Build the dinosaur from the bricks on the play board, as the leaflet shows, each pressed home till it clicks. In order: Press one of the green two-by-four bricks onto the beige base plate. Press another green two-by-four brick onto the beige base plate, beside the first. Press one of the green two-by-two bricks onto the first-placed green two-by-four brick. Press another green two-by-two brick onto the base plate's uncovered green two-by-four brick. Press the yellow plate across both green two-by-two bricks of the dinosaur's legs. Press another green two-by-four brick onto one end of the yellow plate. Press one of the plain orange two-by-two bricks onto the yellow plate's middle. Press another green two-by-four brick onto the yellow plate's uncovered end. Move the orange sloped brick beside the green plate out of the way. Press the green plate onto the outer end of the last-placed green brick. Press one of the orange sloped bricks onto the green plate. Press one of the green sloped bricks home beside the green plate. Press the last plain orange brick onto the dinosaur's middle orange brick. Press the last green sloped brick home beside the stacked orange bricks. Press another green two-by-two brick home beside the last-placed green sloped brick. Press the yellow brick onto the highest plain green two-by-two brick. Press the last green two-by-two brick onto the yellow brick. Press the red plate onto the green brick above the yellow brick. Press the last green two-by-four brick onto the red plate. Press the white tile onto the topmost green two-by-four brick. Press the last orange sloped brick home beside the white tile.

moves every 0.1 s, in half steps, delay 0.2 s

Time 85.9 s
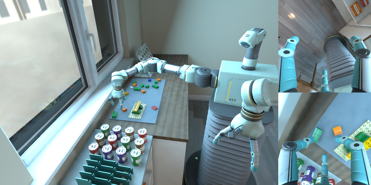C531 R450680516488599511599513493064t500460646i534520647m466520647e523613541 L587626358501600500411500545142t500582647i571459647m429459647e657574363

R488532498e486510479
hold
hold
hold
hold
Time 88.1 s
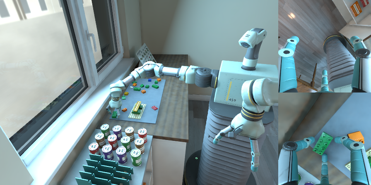C531 R444697514484598514599516498059t500462646i532519647m467519647e516617532 L587625358501600500411500545142t500582647i571459647m429459647e657574363

Rt500504501i495497500m505497500
Rt500499499i495496499m505496499
Rt500506497i494496497m505496497
Rt500509497i492495496m507495496
Ri495496498
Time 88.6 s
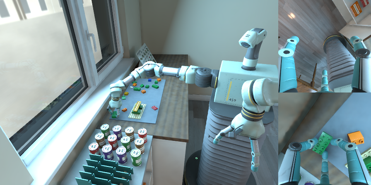C531 R445697514484598514599516498038t500470647i521513647m478514647e516617532 L587625358501600500411500545142t500582647i571459647m429459647e657574363

Rm503495499
R504498501t500507498i497496498m503495499
hold
hold
R504494501
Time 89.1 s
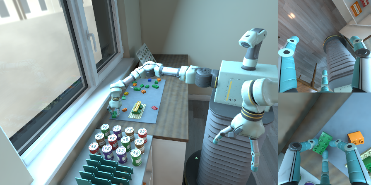C531 R445697514484598514599517498032t500471647i517513645m482513646e516617532 L587625358501600500411500545142t500582647i571459647m429459647e657574363

R504490501
R507490501
R511492499
R520496498t500506498i498496499m504496498
R528496494t500506498
R535496495
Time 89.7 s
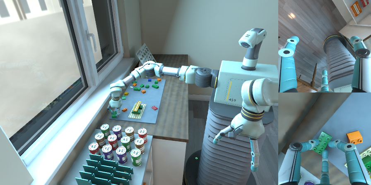C531 R445696514484598514599516498028t500474646i515511644m483512645e517617532 L587625358501600500411500545142t500582647i571459647m429459647e657574363

R536496494i499499500m501497499
R532496495
R525498495
R517500498i499497500m502497499
R510504500t500506499i498497499
